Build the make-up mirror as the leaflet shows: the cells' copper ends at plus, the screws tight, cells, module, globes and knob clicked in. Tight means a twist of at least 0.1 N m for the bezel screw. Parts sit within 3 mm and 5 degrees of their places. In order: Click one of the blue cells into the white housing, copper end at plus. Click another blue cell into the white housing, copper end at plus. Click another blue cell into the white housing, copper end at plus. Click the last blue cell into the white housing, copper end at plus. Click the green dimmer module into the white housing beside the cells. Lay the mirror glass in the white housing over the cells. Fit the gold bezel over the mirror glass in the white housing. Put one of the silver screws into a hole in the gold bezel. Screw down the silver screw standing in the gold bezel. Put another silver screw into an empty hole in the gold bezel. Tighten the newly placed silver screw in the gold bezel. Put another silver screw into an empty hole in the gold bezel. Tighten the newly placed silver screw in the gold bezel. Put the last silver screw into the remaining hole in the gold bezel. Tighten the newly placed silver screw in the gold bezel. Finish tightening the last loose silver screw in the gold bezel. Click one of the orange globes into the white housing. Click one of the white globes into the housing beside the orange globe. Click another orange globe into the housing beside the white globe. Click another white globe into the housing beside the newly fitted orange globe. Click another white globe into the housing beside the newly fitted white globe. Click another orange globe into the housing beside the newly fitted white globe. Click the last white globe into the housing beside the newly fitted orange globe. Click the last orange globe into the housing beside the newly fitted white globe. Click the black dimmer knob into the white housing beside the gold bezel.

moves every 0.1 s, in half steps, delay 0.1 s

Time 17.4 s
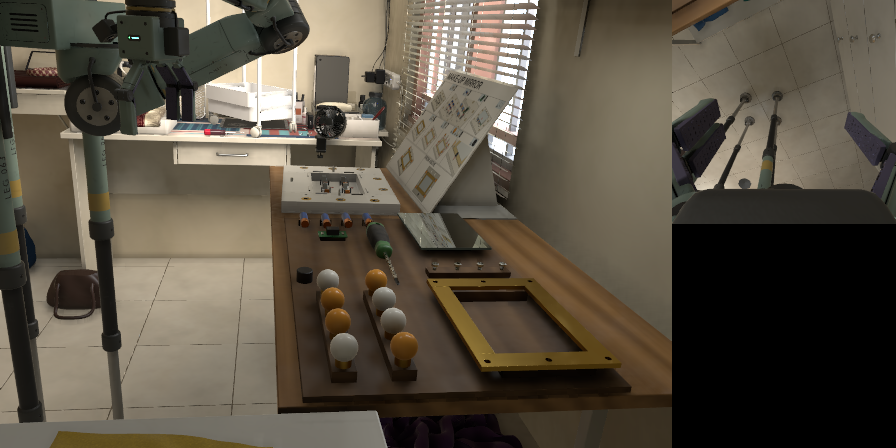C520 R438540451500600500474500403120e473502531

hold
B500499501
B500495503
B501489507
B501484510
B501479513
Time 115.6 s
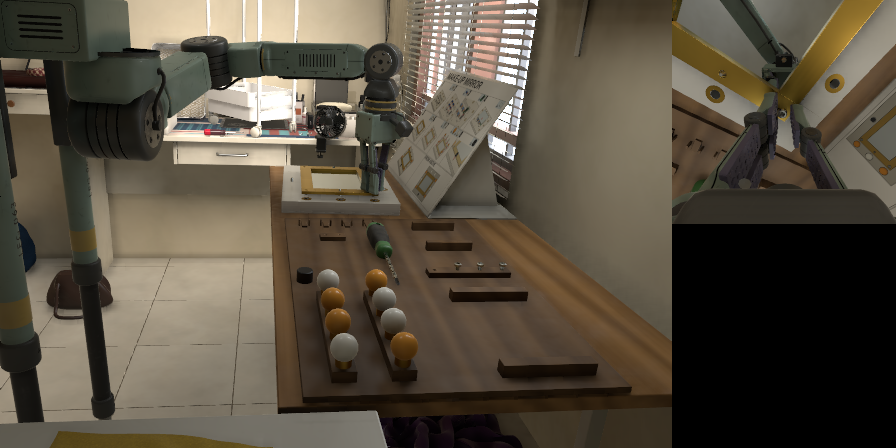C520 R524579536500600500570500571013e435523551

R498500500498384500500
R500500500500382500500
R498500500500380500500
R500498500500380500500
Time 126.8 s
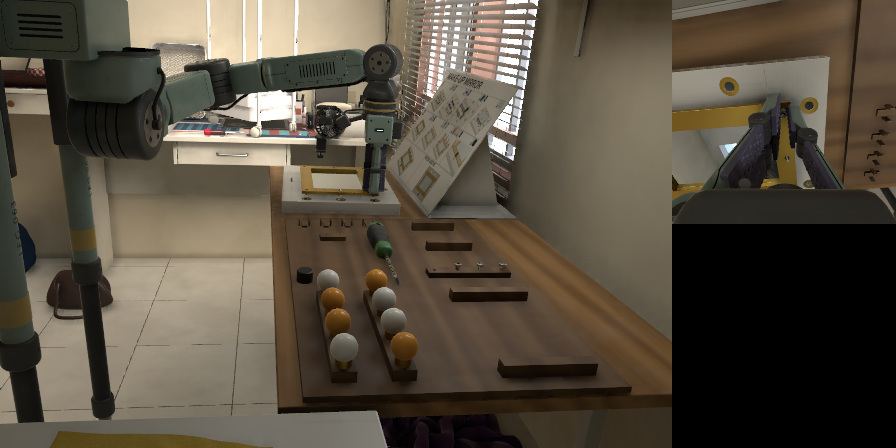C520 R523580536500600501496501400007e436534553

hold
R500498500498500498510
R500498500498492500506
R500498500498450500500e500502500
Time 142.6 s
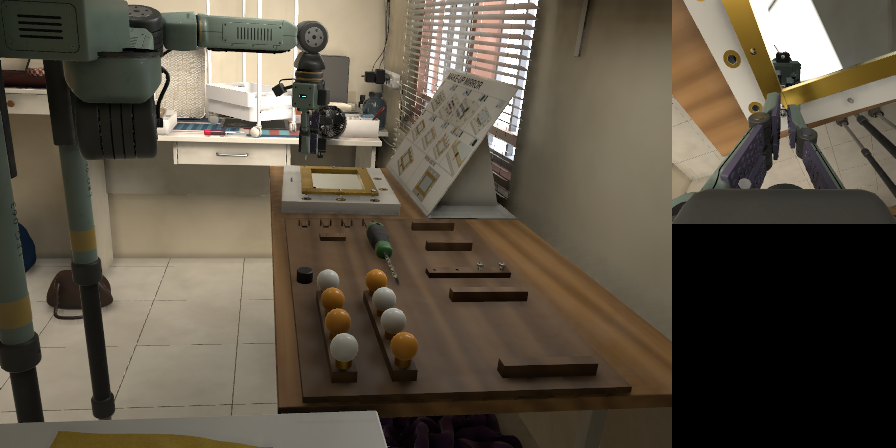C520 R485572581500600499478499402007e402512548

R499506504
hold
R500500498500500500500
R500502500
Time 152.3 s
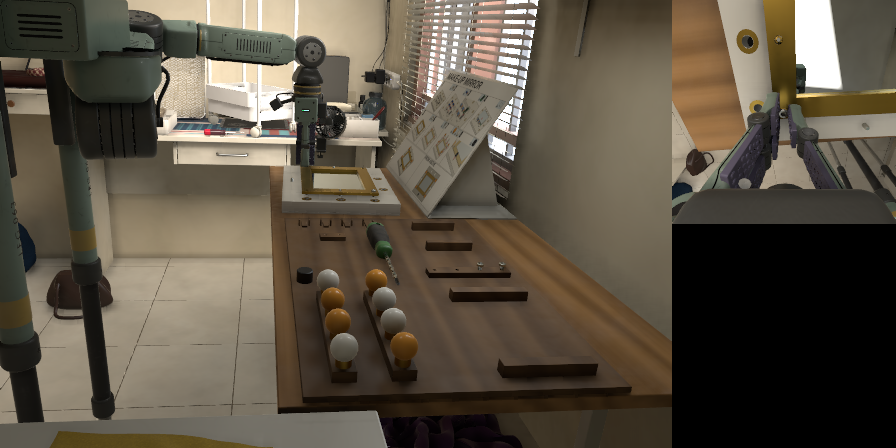C520 R485579583500600500501500400008e401514548

R500504500500510500500
R500504500500550500500
R500504500500596500500
R498504502500618500500
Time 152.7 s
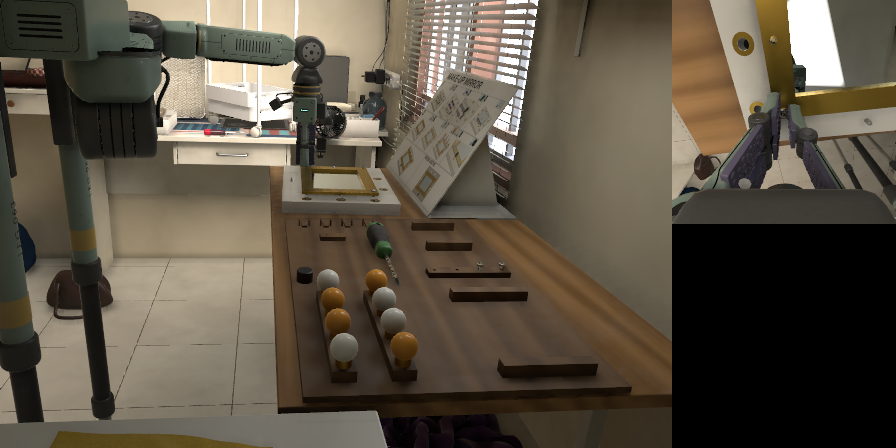C520 R485579583501600500487500401007e401515549

R498504502500622500500
R500504502502622500500
R500504502502622500500
R500504502502624500500
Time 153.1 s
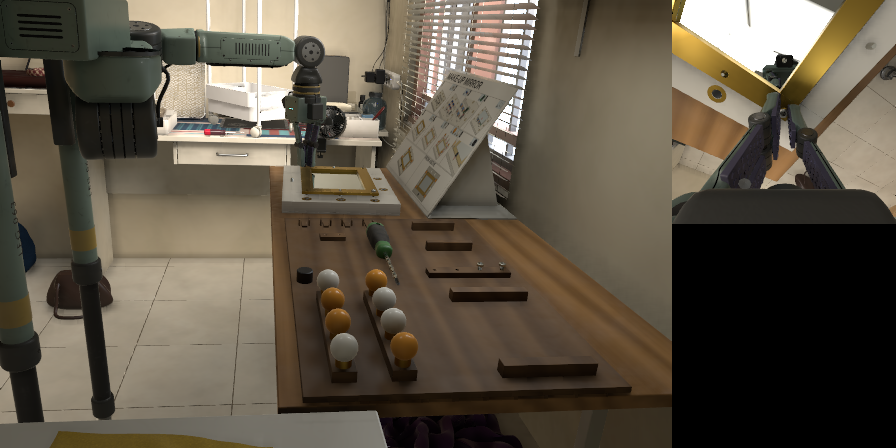C520 R485579583500600500416500446007e400519550

R500504502500624500500
R500504502500624500500
R502504502500624500500
R502504502502620500500e501522504
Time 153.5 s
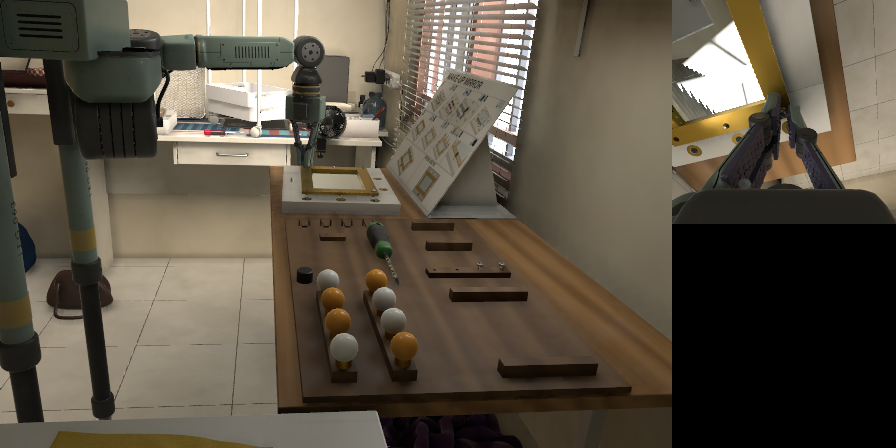C520 R484579583500600500406501533007e400523550

R502504502502622500500
R502504502500622500500
R502504502500622500500
R502504502500620500500
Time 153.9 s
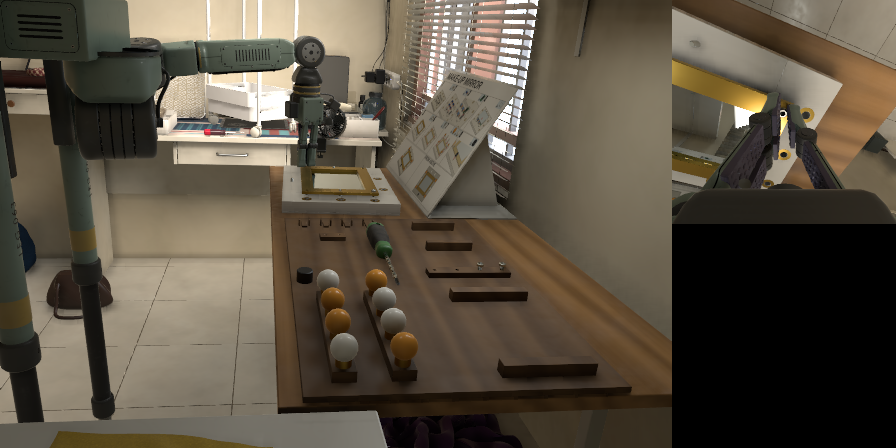C520 R485579584500600500466500594007e401527551

R502504500500622500500
R502504500502622500500
R502504500502620500500
R502504500500620500500
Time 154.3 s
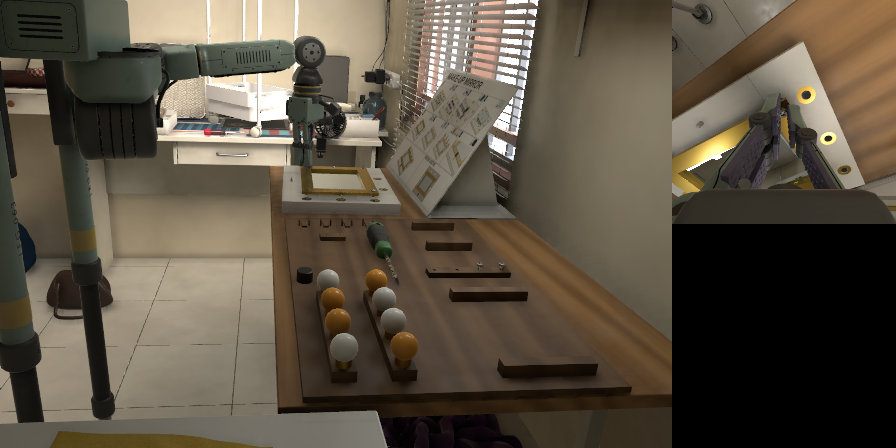C520 R485579584500600500552500585007e401529552

R502504500500622500500
R502504500500622500500
R500504500500624500500
R500504500500622500500
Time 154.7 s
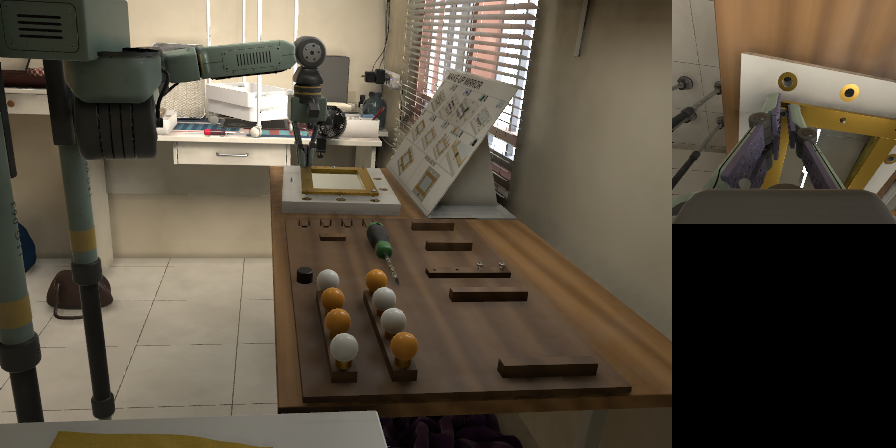C520 R485579583500600500599500514007e401531552

R500504500500620500500
R500504500500622498500
R500504500502612498500
R500504500502574500500
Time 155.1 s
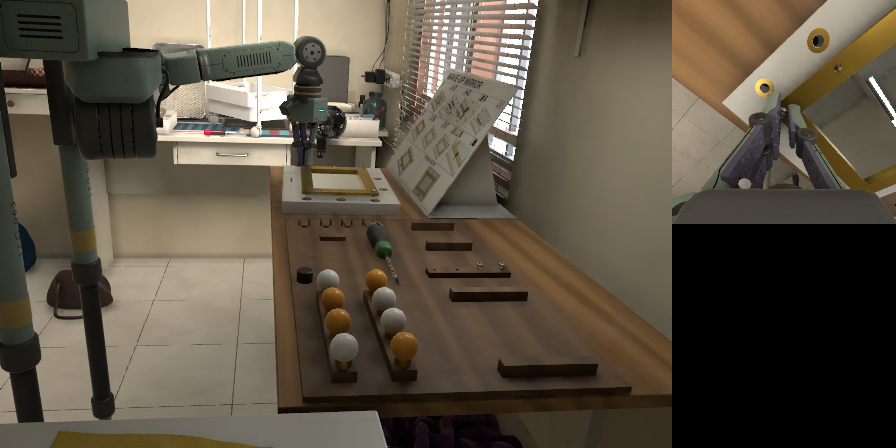C520 R485579583500600499573499432007e401532552

hold
hold
hold
R500502500500502500510
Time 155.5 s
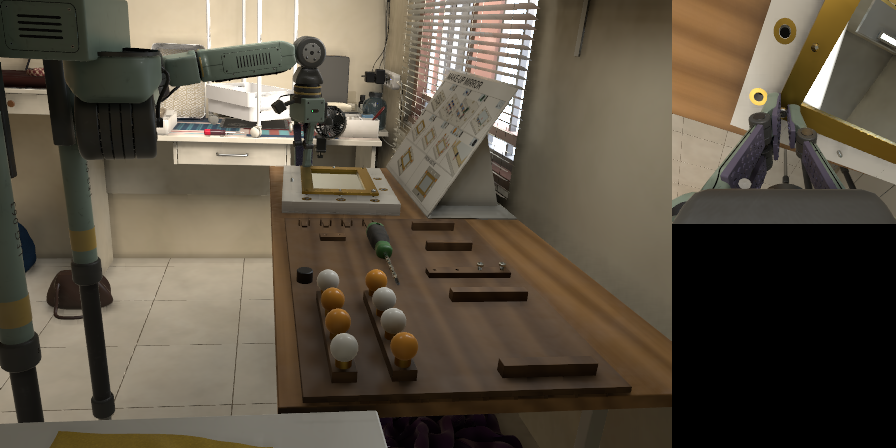C520 R485579583500600500548500412007e401533552

R500502502500494500506
R500502502500452500500
R502504502500408500500e498504500
R502504502500388500500
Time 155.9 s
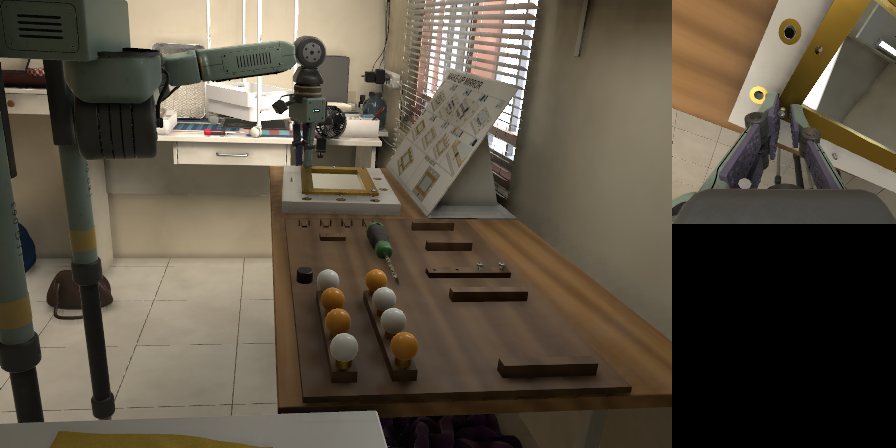C520 R485579583500600500561500421012e401532552

R500504500500382500500
R500504500500380500500
R500506500498382500500
R500504500498384500500
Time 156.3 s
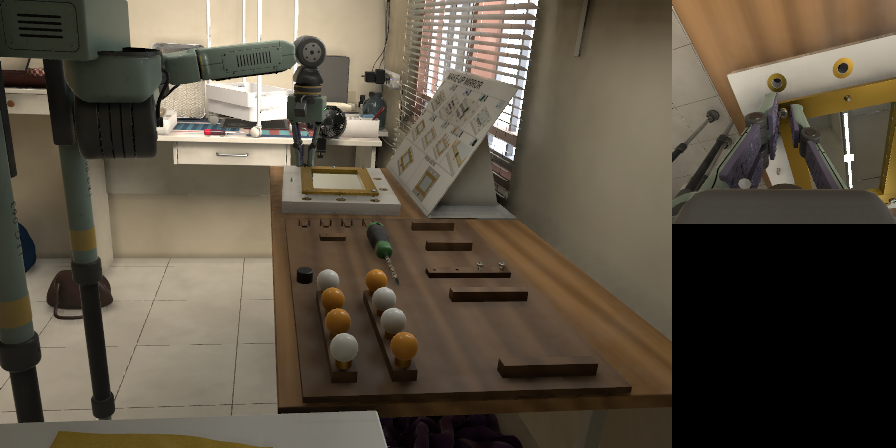C520 R485579584500600500600500496012e401531552

R500504500500382500500
R502504500500382500500
R500504500500378500500
R500504500500380500500
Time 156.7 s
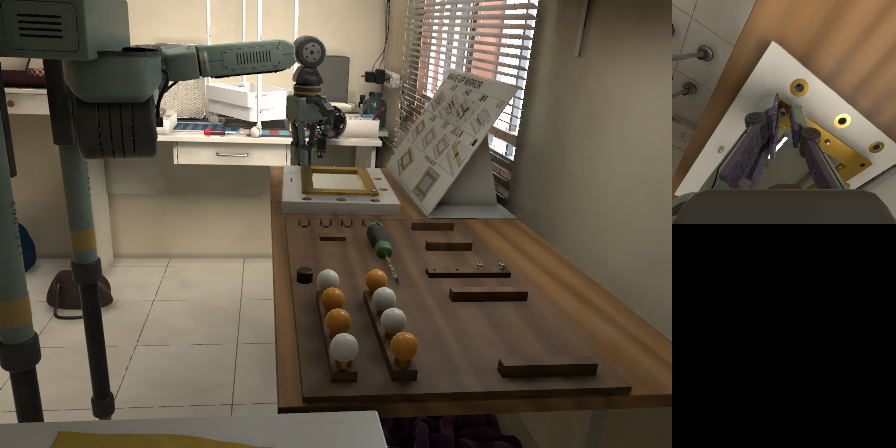C520 R485579584500600500567500574013e401529552

R500504500500380500500e498500500
R500504500500382498500
R502504500500382498500
R502504500500380500500
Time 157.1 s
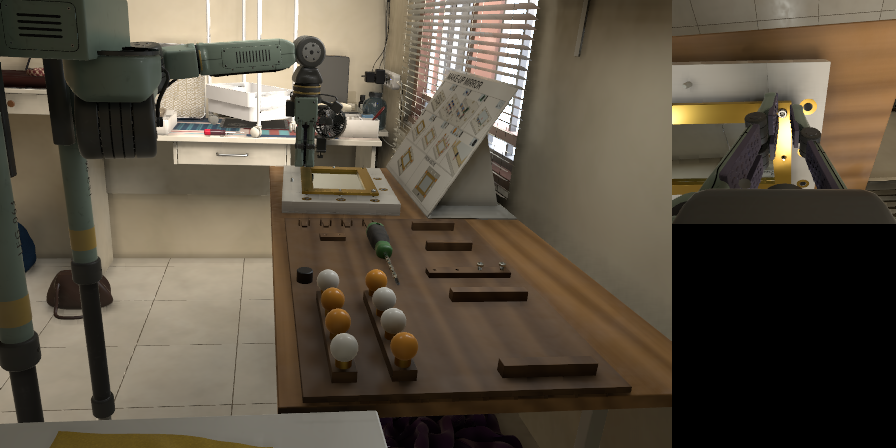C520 R484579584500600500484500599013e401528551

R500504500500380500500
R498500500500382500500
R498500498500382500500
R500500498500382500500
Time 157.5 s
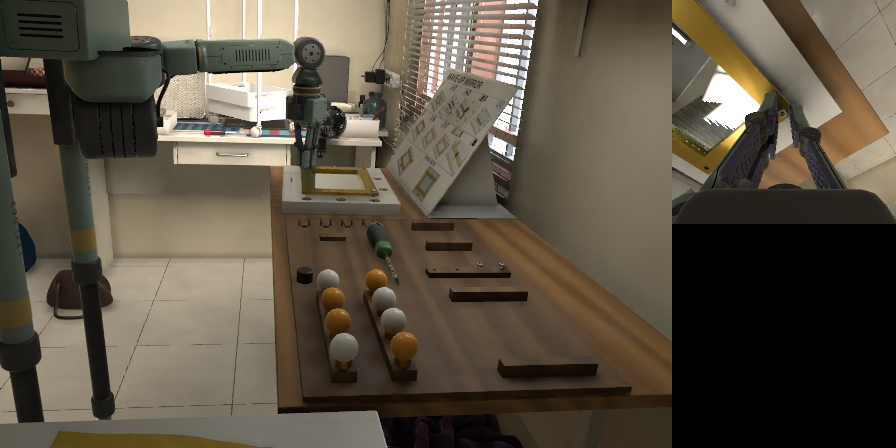C520 R484580584500600500413500549013e400525551

R500500498500380500500
R500500500500382500500
R500500500500384500500
R500500498500384500500
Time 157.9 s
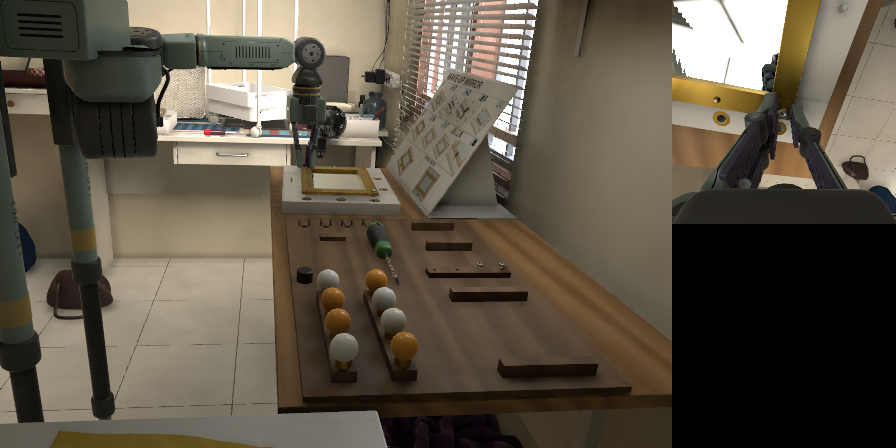C520 R484580583500600500407500463013e401521550

R500500498500378500500
R502500500500382498500
R502500500500390498487
R500500500498430500500
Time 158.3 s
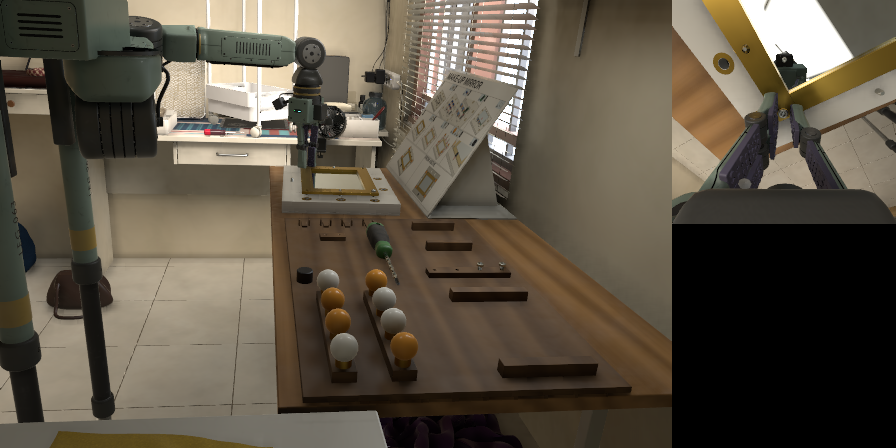C520 R485580583500600500470500405013e401516549

hold
R502500500500496500500
hold
hold
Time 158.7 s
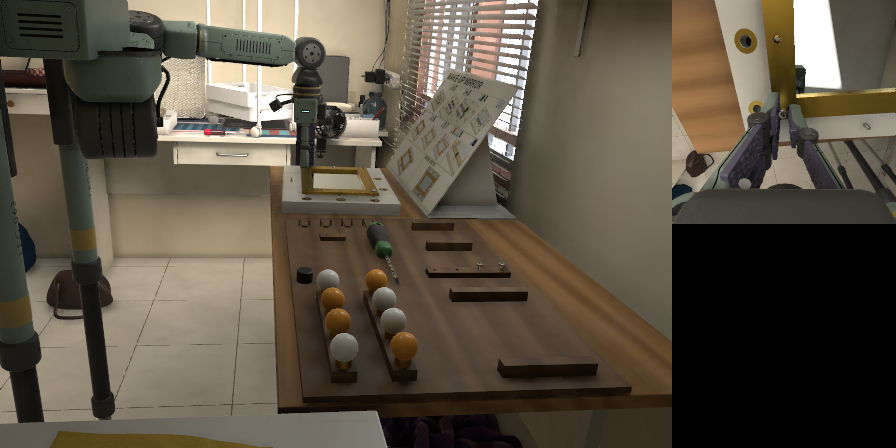C520 R485580583500600500501500400008e401514548

R500500500500510500500
R500500500500550500500e497516504
R500500500500594500500
R500500502500614500500
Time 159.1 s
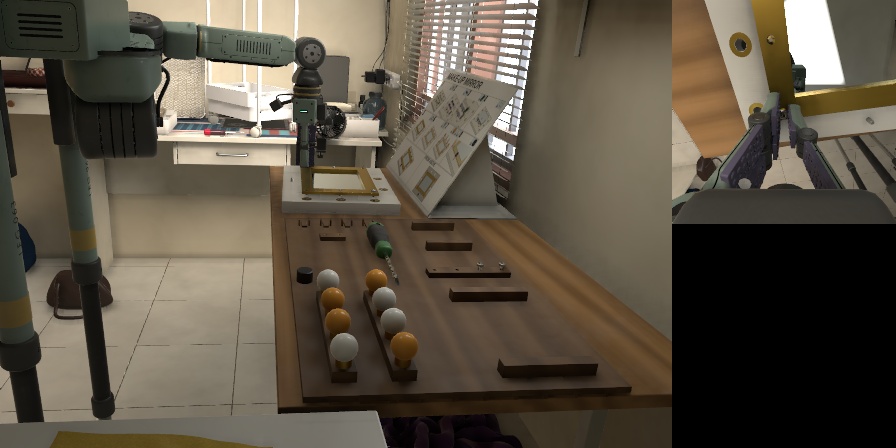C520 R485580583500600500484500401008e401516549

R500500502500618498500
R500500502500618498500
R500500502502620500500
R500500502502620500500
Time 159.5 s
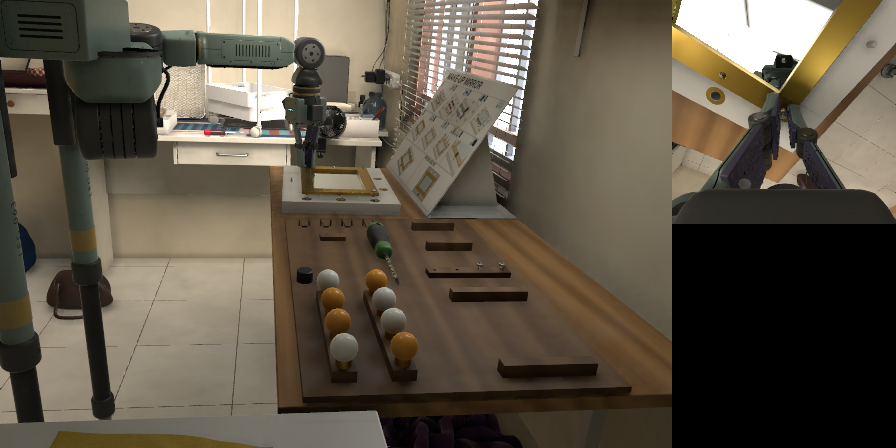C520 R484580583500600499415500447008e401520550

R500500502500620500500
R500500502500622500500
R502500502500618498500
R502500502500620498500
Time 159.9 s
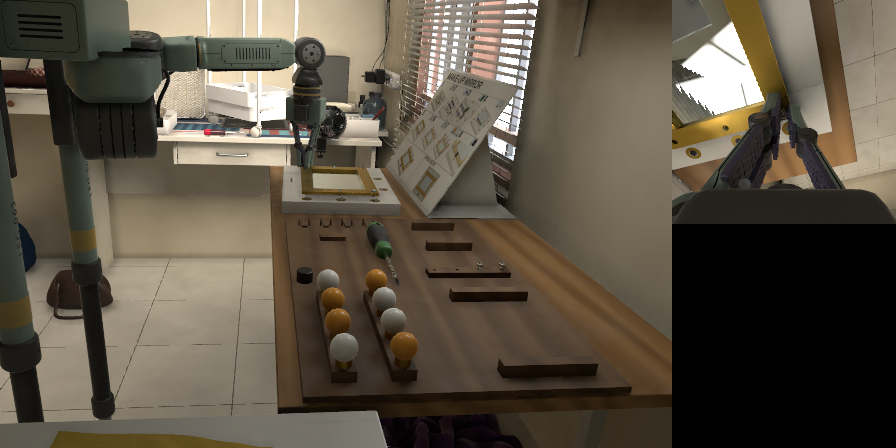C520 R484580583500600500406500533007e401524551

R502500502500620500500e503522505
R502500502500620500500
R502500502500620500500
R502500502500616500500
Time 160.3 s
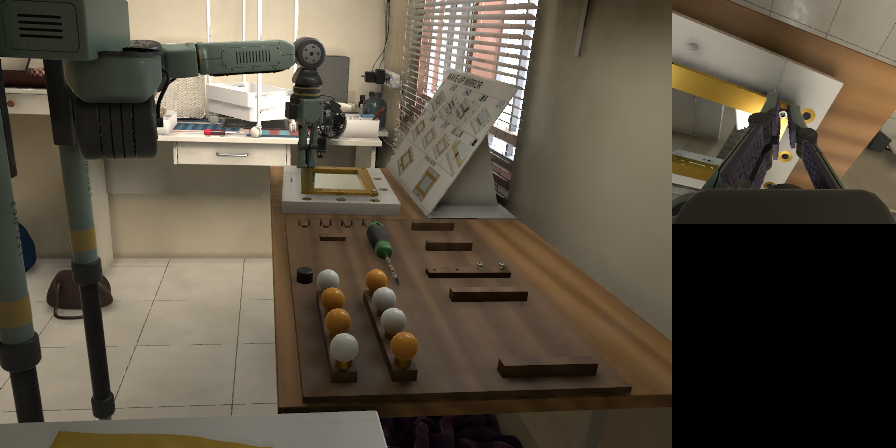C520 R485580584500600500468500595007e401528551

R502500502500620500500
R502500500502620498500
R502500500502622500500
R502500500502622500500
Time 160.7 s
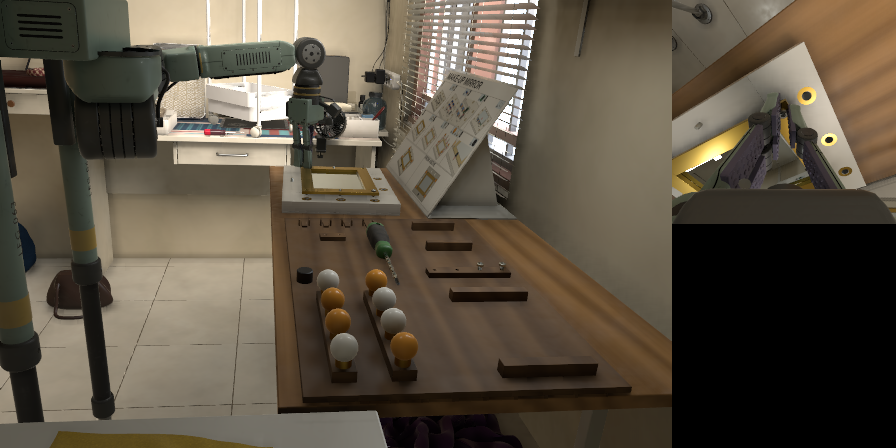C520 R485580584501600500552500585007e401530552

R502500500500622500500
R502500500502618500500
R500500500502620500500
R500500500502622500500
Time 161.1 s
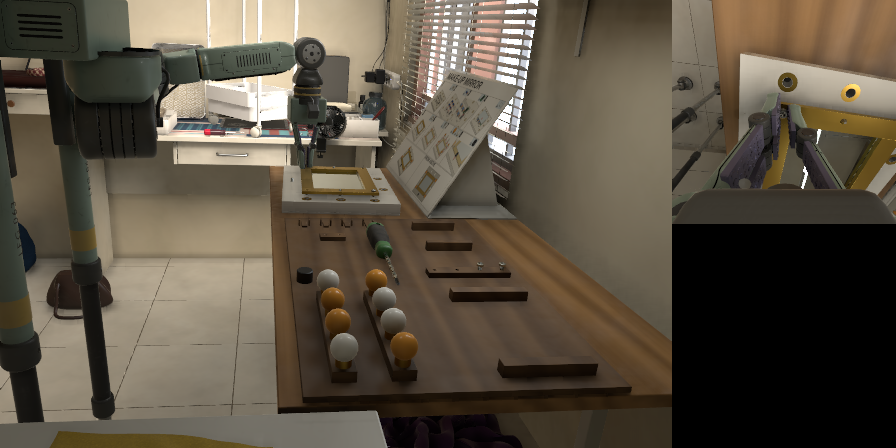C520 R485580583500600500599500513007e401532552

R500500500502620500500
R500500500502622500500
R500500500502610500500
R500500500502572500500
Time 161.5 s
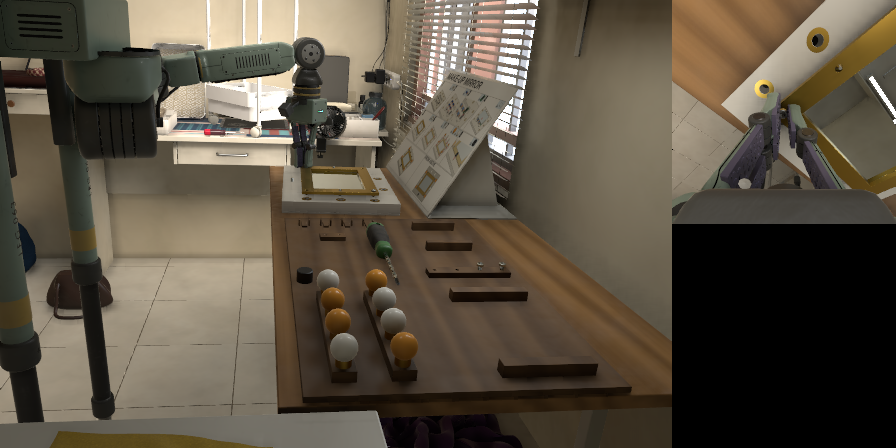C520 R485580583501600500572499431007e401533552

hold
hold
hold
R500498500500500500510
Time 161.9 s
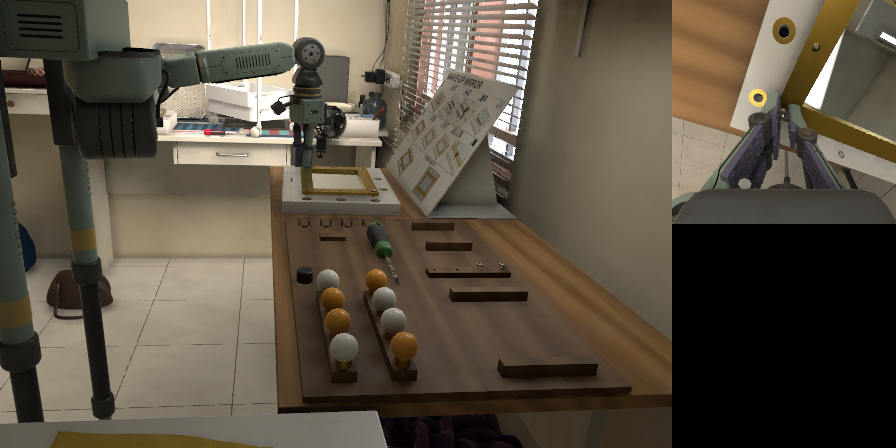C520 R485580583501600500547500412007e401533552

R500498500500492500506
R502498500500452500500e502502500
R502498502500406500500
R500500502500386500500
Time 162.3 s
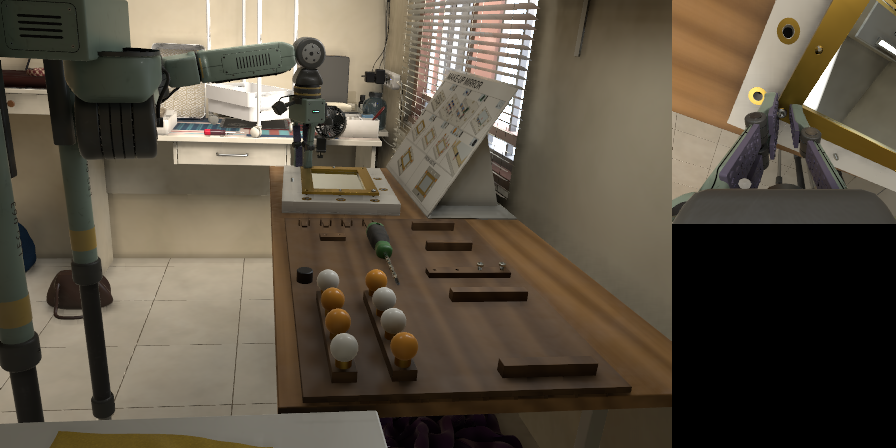C520 R485580583501600500560499420013e401534552

R500500500500382500500
R500500502500380500500
R500500502500382500500
R500500502498380500500
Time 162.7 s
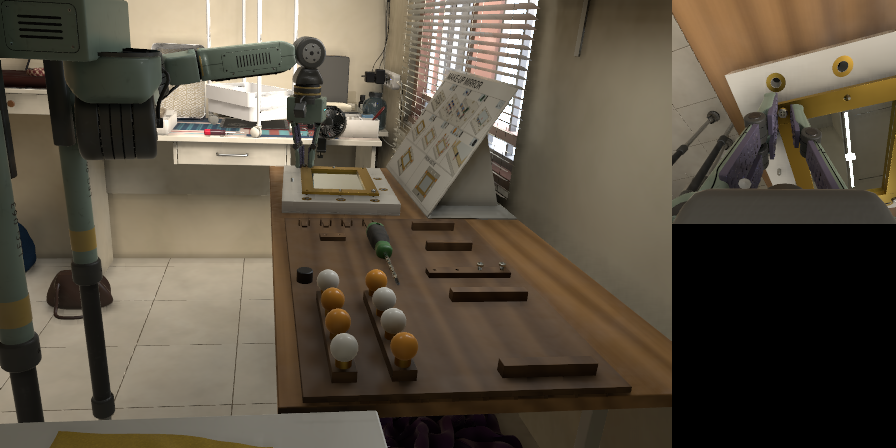C520 R485579583500600500600500494013e401532552

R500500500498382500500
R500500500500382500500e500496500
R498500502500382500500
R498500502500382500500
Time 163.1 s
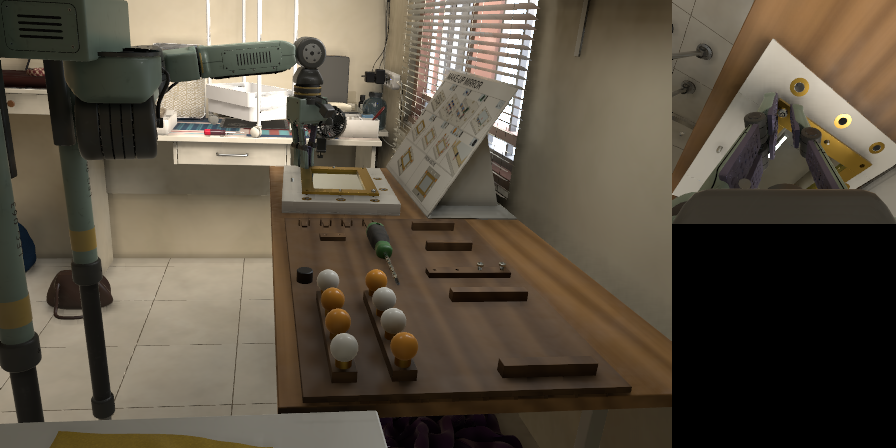C520 R485580584500600500567500575013e401530552

R498500502500378500500
R500500500500378500500
R498500500500380500500
R498500500500380500500
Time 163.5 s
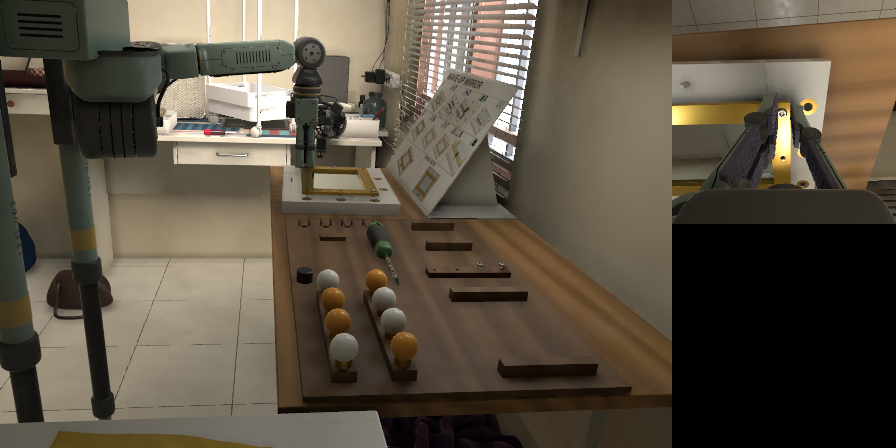C520 R485580584500600500484500599013e401528551

R498500500500380500500
R500500498500380500500
R500500498500380498500
R500500498500380498500
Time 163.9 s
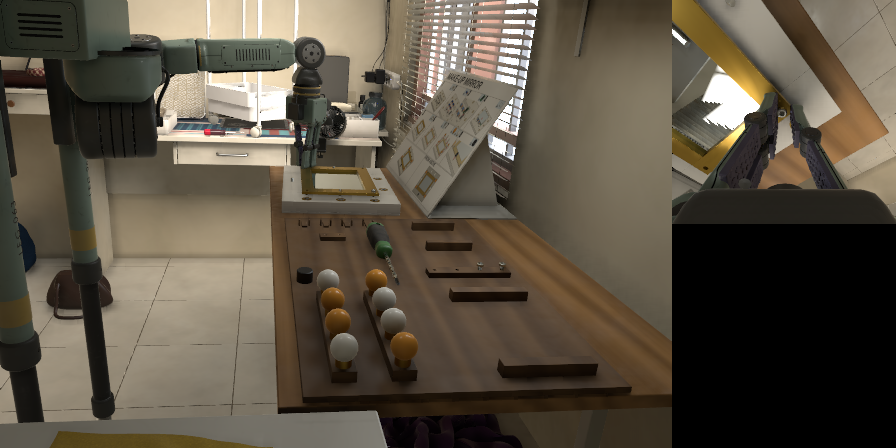C520 R484580584500600500413500549013e401524551

R498500498498378500500e498492498
R500500498498382500500
R502500498500380500500
R500500500500380500500
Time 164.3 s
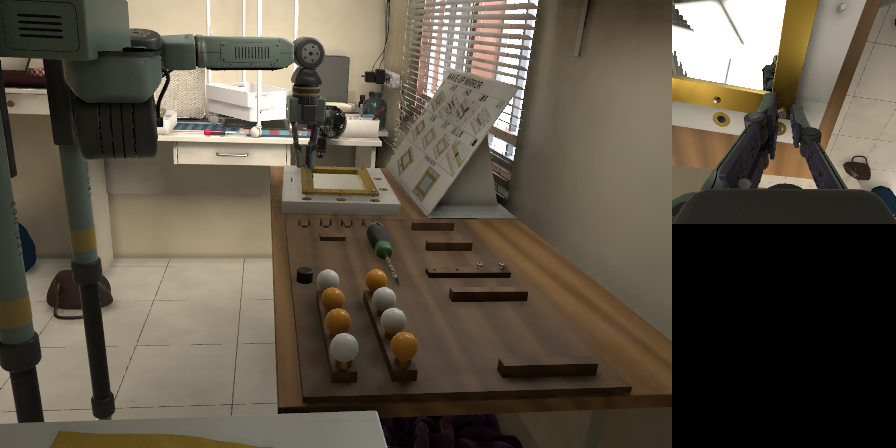C520 R484580583500600500407500464013e400522550

R500502498500382500500
R502502500500382500500
R502502500498390500487
R502502500498432500500
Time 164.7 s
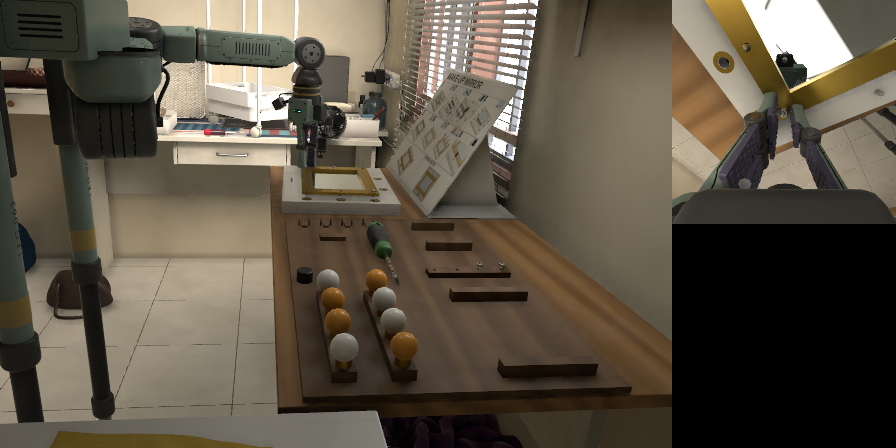C520 R485580583500600500471500404013e401517549

R500502500500474500500
hold
hold
hold
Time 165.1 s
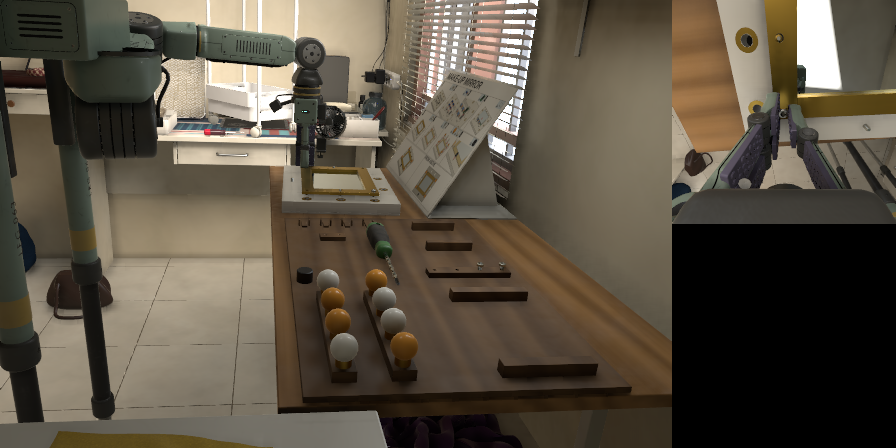C520 R485580583500600500502500400008e401515549

R500500500500510500500
R500500500500550500500
R500500500500594500500
R500500500500616500500
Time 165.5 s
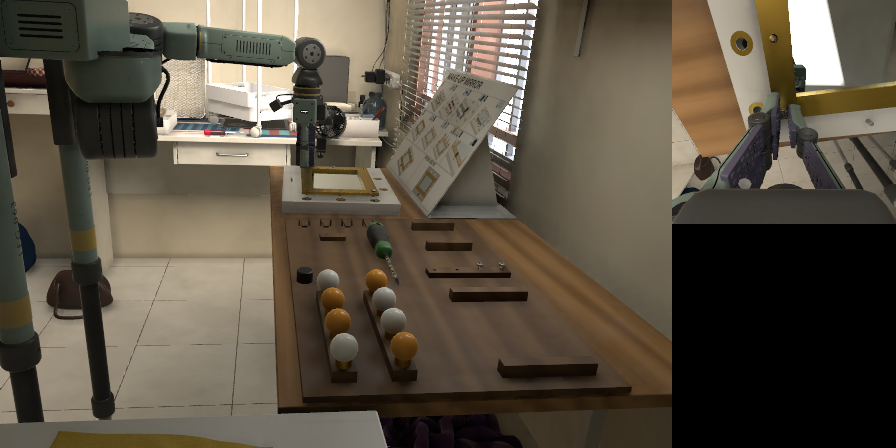C520 R485580583500600500486500401008e401516549

R500500500500620500500e498530508
R500500502502618500500
R500500502502620500500
R500500502500620500500
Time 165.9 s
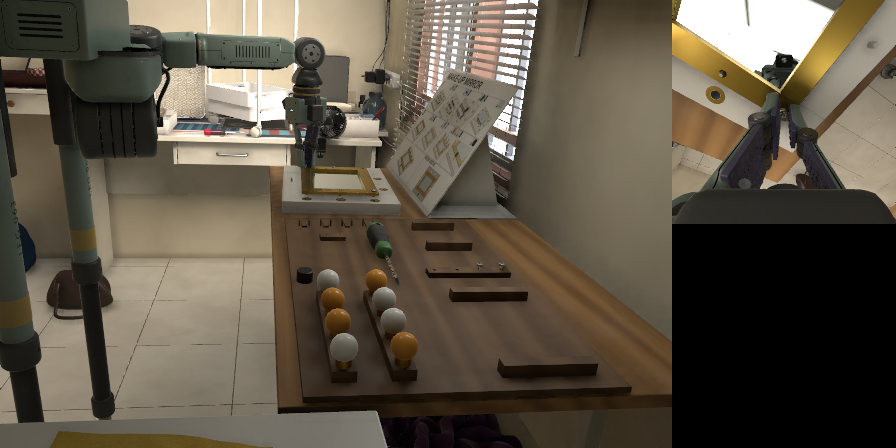C520 R485580583500600500415500447008e400521550

R500500502500620500500
R500500502502622500500
R500500502502622500500
R500502502500618500500
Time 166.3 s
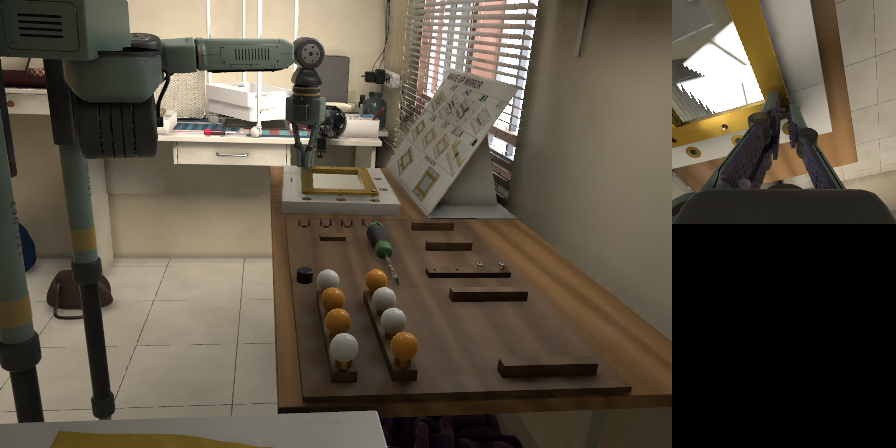C520 R485580583501600500406500534008e400525551

R502500502500620500500
R502502502502618500500
R502502502502620500500
R502502502500620500500
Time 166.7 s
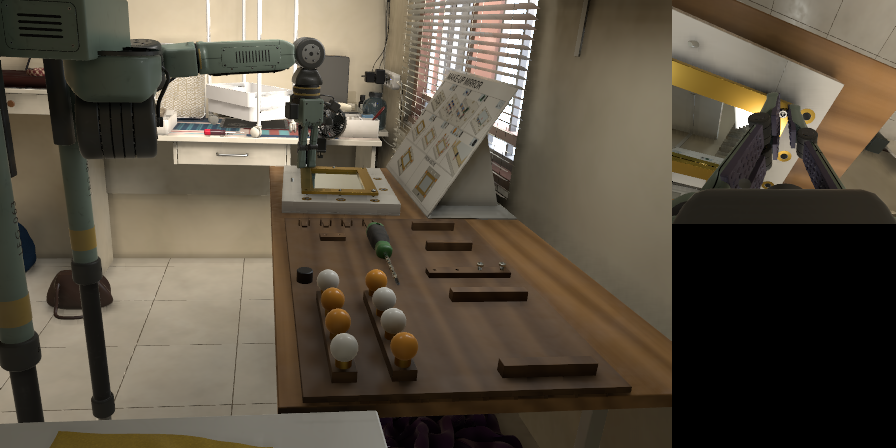C520 R485580584500600500466500594008e401527551

R502502500502618500500
R502502500502618500500
R502502500502622500500
R502502500502620500500
